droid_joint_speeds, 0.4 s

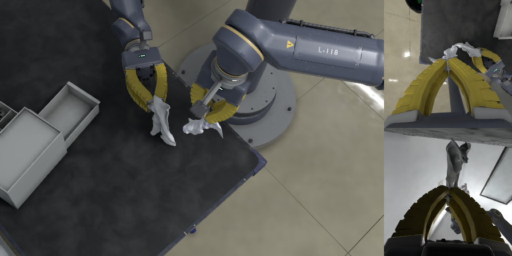R joints 51 20 -94 72 53 37 166, 665 94 106, 52 85 10, -86 52 0, 0. L joints 83 40 -86 94 113 -101 -80, 651 224 230, 9 -5 -99, 26 -96 8, 0. Camera 1103 449 1115, -40 -22 -89, -68 73 12

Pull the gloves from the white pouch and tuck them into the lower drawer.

[0.00, 0.00, 0.00, 0.00, 0.00, 0.00, 0.00, 1.00, 0.00, 0.00, 0.00, 0.00, 0.00, 0.00, 0.00, 1.00]
